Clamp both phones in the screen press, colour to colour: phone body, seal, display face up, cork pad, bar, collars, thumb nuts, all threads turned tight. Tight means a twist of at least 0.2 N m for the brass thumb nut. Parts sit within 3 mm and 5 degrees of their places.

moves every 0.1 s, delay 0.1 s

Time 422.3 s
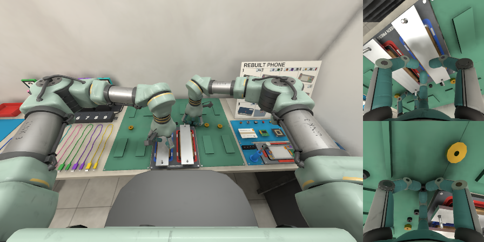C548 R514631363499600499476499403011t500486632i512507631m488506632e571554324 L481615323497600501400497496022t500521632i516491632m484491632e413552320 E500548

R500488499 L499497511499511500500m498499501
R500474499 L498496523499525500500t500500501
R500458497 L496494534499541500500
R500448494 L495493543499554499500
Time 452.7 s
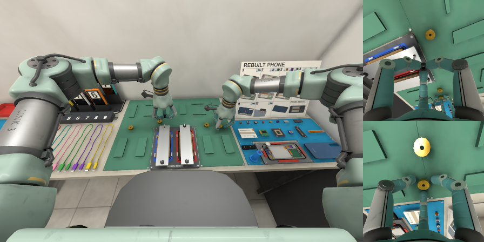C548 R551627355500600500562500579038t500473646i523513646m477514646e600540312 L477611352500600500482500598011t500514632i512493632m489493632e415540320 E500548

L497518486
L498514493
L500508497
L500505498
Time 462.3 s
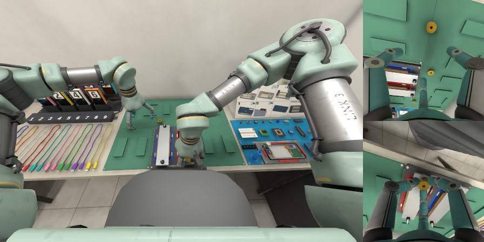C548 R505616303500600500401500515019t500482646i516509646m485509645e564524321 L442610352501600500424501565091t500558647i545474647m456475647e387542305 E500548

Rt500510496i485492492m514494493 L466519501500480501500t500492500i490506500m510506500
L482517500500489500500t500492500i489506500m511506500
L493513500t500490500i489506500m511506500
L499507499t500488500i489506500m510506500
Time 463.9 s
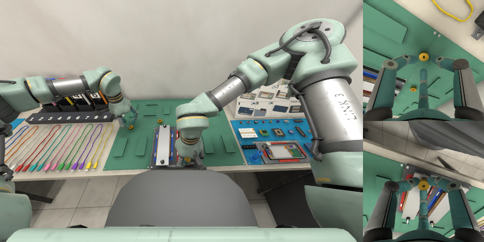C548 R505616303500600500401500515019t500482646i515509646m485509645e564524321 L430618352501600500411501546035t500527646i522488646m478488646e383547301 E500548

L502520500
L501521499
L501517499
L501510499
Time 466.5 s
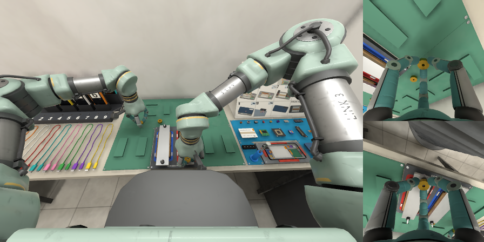C548 R505616303500600500401500515019t500482646i516509646m485509646e564524321 L452615351500600500400500509020t500518646i515491646m484491646e395547311 E500548

L569481494500464500500
L563486494500468500500t500493497m510505495e549498524
L553492495500474500500i491505496m509505496
L537499496500482500500t500494497i492505496
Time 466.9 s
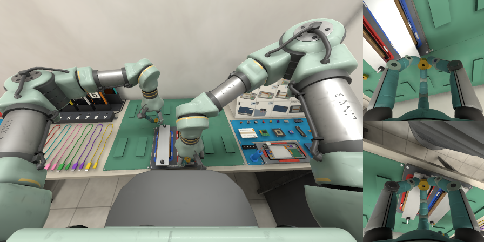C548 R505616303500600500401500515019t500482646i516509646m485509646e564524321 L472610350499600500404499473020t500518646i515491646m484491646e409547319 E500548

L521505497m508504496
L509507498i493504496
L502506499500499499500i492504496
L500503499t500493497i491505495m509505495
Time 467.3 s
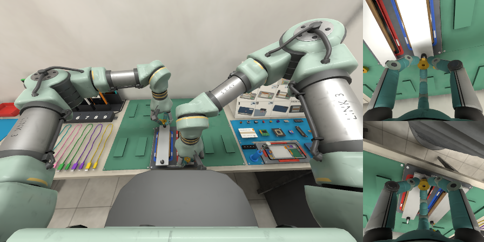C548 R505616303500600500401500515019t500483646i516509646m485509646e564524321 L477612349499600500406499465020t500518646i516491646m484491646e414548320 E500548

Lt500492497i489506495m510506495
Lt500492496i489506494
L500499499t500491496i488506494m511507494
hold
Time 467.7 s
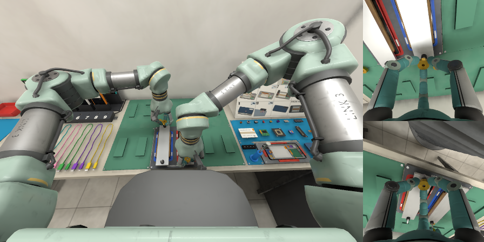C548 R505616303500600500401500515019t500483646i516509646m485509646e564524321 L477612349500600500406500465020t500517646i515491646m484491646e413549320 E500548

hold
L499500499500482500500i488507494m512507494
L499501499501468500500
L498503499501467500500
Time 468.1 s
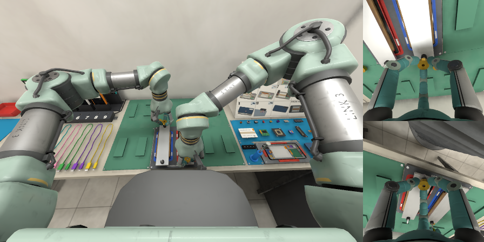C548 R505616303500600500401500515019t500483646i516509646m485509646e564524321 L477612349500600500412500453019t500517646i515491646m484491646e413550320 E500548

L499505499
L499506499
L500507499500498500500
L500506499
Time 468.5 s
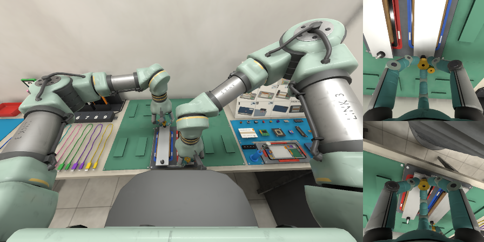C548 R505616303500600500401500515019t500483646i516509646m485509646e564524321 L477615349500600500422500438019t500517646i515491646m484491646e413552320 E500548

hold
hold
hold
R500500499500522500500 L500499500500522500500
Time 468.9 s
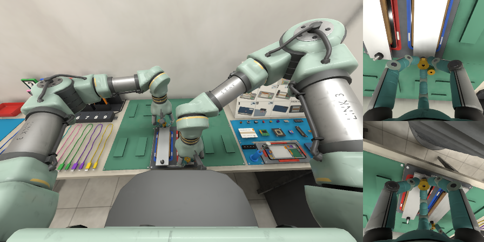C548 R505616303500600500401500515019t500483646i516509646m485509646e564524321 L477616349500600500422500438019t500518646i516491646m484491646e413553320 E500548

R500500499500544500500 L500499500500544500500i488505494m511506494
R500500499500563500500 L500499500500564500500
R500500499500570500500 L500499500500571500500
R500500499500572500500 L500499500500573501500
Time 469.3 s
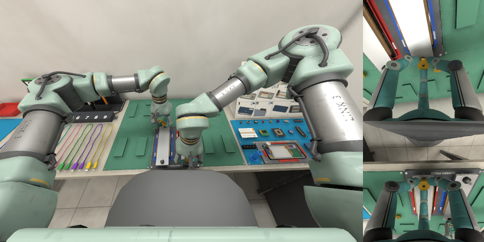C548 R505616303500600500423500564019t500483646i516508646m485510646e566528322 L477616350500600500401500488020t500517646i515490646m484491646e413550320 E500548

R500500499500573500500 L500499500500573501500t500492497i490507495m510505496
R500500499500573500500t501510495i486494493m511492494 L501499500500573500500t500494498i493505497m508503497
R500500499500573500500 L501499500500573500500i493506496
R500500499500573500500 L501499500500573500500t500493497i491506496m510504496
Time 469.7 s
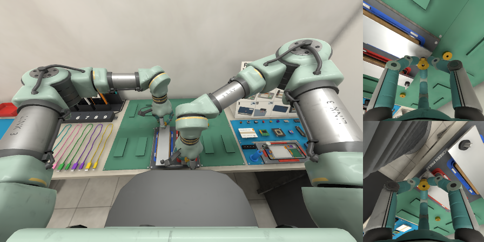C548 R505616303500600500493500600019t500483646i516509645m485510646e567534323 L477616350500600500422500563020t500518646i516490646m484491646e414545320 E500548

R500499499500573500500 L501499500500573500500t500494497i492505496m508503496
R500500499500573500500t501511495i485494493m513492493 L501499500500573500500i492506496m508504496
R500500499500573500500t501511495 L501499500500573500500t500494497i491506495m509505496
R500499500500573500500t501511495i484493493 L501499499500573500500t500493497i490507495m510505496
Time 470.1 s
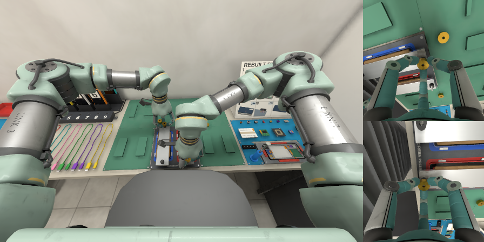C548 R505616303500600500566500575019t500483646i516509645m485509646e569540324 L477616350500600500491500600020t500517646i516490646m484491646e415541320 E500548

R500499500500573500500t501511495i484493492 L501499499500573500500t500492497i489508494m511506495
R500500500500573500500t501511495 L501499499500573500500t500493497i491507495m510505495
R500500499500573500500 L501499499500573500500i490507495m511505495
R500500499500573500500t501510495i485494492m512492493 L501499499500573500500
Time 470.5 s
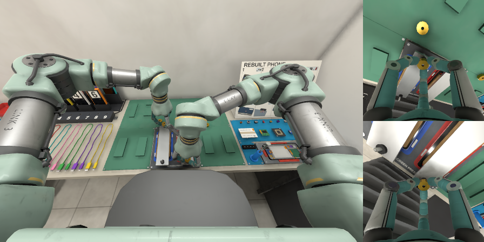C548 R505616303500600500600500504019t500483646i515509646m485510646e570548324 L477616350500600500566500576020t500517646i515490646m484491646e416538320 E500548

R501500499500573500500 L501499499500573500500
R501500499500573500500 L500499499500573500500t500496498i494505497m508503497
R501499499500573500500 L500499499501573500500t500495498i493506496
R500499499500573500500t501511495i484493492m514491492e500530498 L500499499501573500500t500494497i492506495m510504495
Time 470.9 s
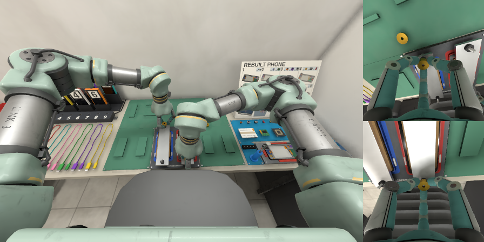C548 R505616303500600500572500431019t500483646i515509645m484509645e571556324 L477616350500600500600500505020t500518646i515491646m484491646e417535320 E500548

R500499499500573500500t501512494 L500499499500573500500t500492496i491507495m512505494
R500500499500573500500 L500499499500573501500i490507495
R500499499500572500500 L500499499500573501500t500491496i489507495m513506494
R500499499500572500500 L500499499500573500500t500489495i487508493m515507492
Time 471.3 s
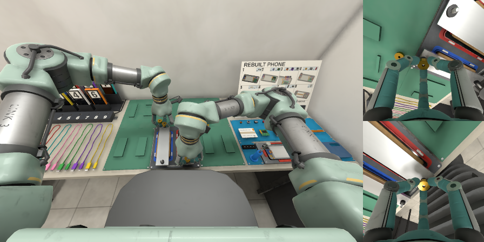C548 R505616303500600500501500400019t500483645i515509645m484509645e571565323 L477616350500600500574500432020t500518646i515491646m484491646e418533320 E500548

R500499499500572500500 L500499499500573500500
R500499499500573500500e497522496 L500499499500573500500
R500499499500573500500e498515497 L500499499500573500500m514506493
R500499499500573500500e499511498 L499499499500573500500
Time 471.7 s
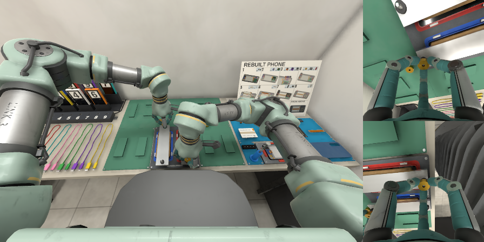C548 R505616303500600500429500430019t500483645i515509646m484509645e570572322 L477616349500600500502500400019t500518646i515492646m484491646e419531319 E500548

R500499499500569500500 L499499499500570500500i488506493
R500499499500551500500 L499499499500551500500
hold
R500499499500511500500t501512495i484492491m515492492 L500498500500511500500
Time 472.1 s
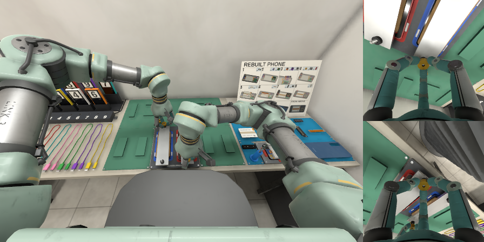C548 R505616303500600500401500484019t500483645i515509646m484509645e569575322 L477616349500600500444500417019t500518646i515491646m484491645e419530319 E500548

Li486508493m515507492
Lm515508492
Lt500488495
Rt501506497i492496496m508496496 L500499499t500494498i492504497m508504497
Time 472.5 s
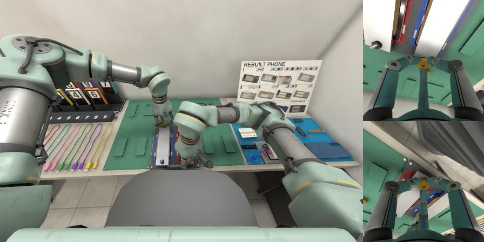C548 R505616303500600500401500487022t500481646i516510646m483509646e569575322 L477616349500600500441500419022t500519646i517491646m483490646e419530319 E500548

Rt500499500i499500500m500499500 Lt500499500i499500500m500499500
Rt500498500i501501500m499501500 Lt500501500i501499500m499499500
Rt500497500i502501500m498501500 Lt500503500i502498500m498499500
Rt500497500i503502500m497502500 Lt500504499i503498499m497498499
Rt500497500i503502500m497502500 Lm497498500
Lt500503500i503498500
R500499499t500498500i502501500m498501500 Lm498499501
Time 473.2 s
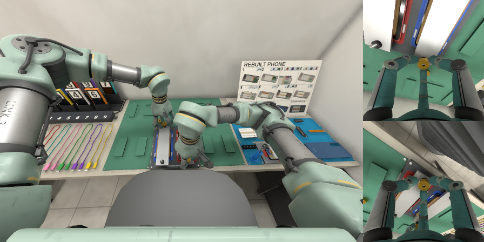C548 R505616303500600500401500486029t500478646i519512646m480511646e569575322 L477616349500600500441500419029t500523646i519489646m480489646e419530319 E500548

R500499499500488500500t500498500i502501500 L500498499500488500500t500502501i502499501m498499501
R500500499500466500500t500498501m498501501 L500499499500467500500i502499501
R500500499500445500500i502500501 L500499499500446500500
R500500499500432500500 L501500499500434500500t500501500
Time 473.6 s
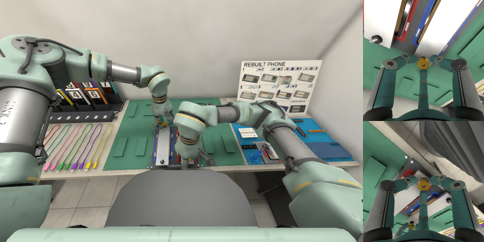C548 R505616303500600500408500460033t500475647i521513646m478512646e570573322 L477616349500600500465500406033t500525647i522488647m479488646e419530319 E500548

R500499499500427500500t500499500 L501499499500429500500
R500499499500425500500 L501499499500428500500
R500499499500425500500 L500499499500427500500
R500499499500425500500 L500499499501427500500
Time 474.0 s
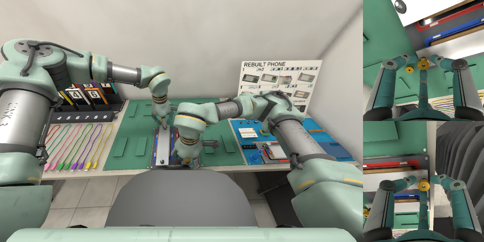C548 R505616303500600500466500406035t500474647i522512647m478512647e571563324 L477616349500600500541500409034t500525646i522488647m479488646e418532319 E500548

R500499499500425500500 L500499499500427500500
R500499499500425500500 L500499498500428500500
R500499499500425500500 L500500499500428500500
R500500499500425501500 L500500499500428500500
